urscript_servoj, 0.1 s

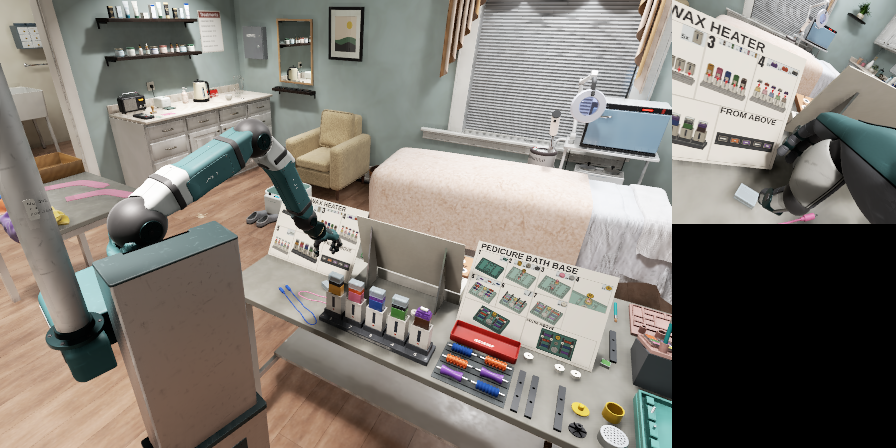R joints 83 64 90 -13 25, 166 -633 185, 26 -5 -96, -21 -98 0, 47, tips 16 16 124, 21 78 126, 4 77 125. Torso joints 904. Base. Camera -755 219 958, 63 -62 -46, -70 -72 1
servoj([1.4482, 1.1137, 1.5707, -0.2329, 0.4297])
rq_move(131)
set_thumb([0.016, 0.016, 0.124])
set_index([0.021, 0.078, 0.126])
set_middle([0.004, 0.077, 0.125])
set_torso([0.904])
set_base([0.000, 0.000, 0.0000])

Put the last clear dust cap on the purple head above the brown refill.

servoj([1.4535, 1.2618, 1.4499, -0.2643, 0.4263])
rq_move(130)
set_middle([0.005, 0.077, 0.125])
set_base([0.000, 0.000, 0.0002])
